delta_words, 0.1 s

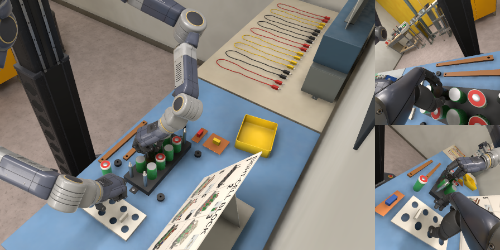R -184 823 457, 1 100 -1, 52 0 85, 48, tips 15 16 124, 24 77 125, 6 81 125, -10 40 66, -22 39 59. L -82 805 637, 0 100 0, 100 0 2, 25, tips 16 -27 125, 24 -66 126, 6 -67 125, -10 -43 56, -22 -41 51. Base. Camera 889, 4 73 68, 100 -5 0

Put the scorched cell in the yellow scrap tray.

R left 5 up 22 away 16 ccw 7 close 4t500502500i500498500m500495500r500500500l500500500 L up 20 tipaway 0 close 15t501484495i499507498m500508497r500500500l500500500 B500500500
